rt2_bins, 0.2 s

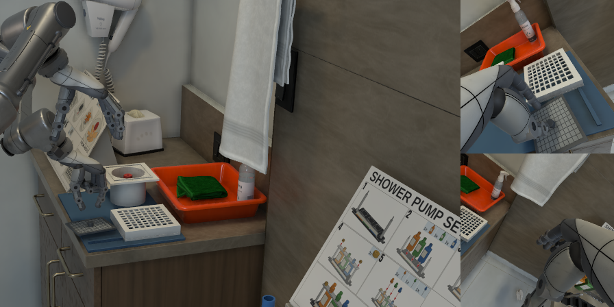R 553 -294 362, 0 0 -100, 100 0 0, 104, tips 9 -10 133, 25 112 135, 7 113 135, -11 113 131. L 620 10 77, 2 -11 -99, -98 -21 0, 13, tips 15 -30 134, 16 -72 135, 7 -47 80, -11 -43 71. Base. Camera 293 -1726 818, 35 88 -32, 93 -35 6

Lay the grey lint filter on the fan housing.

0 128 128 128 128 128 128 0 128 128 128 128 128 128 128 128 128 128 128 128 128 127 117 128 128 128 222 128 128 128 128 128 128 128 128 128 128 128 128 128 128 128
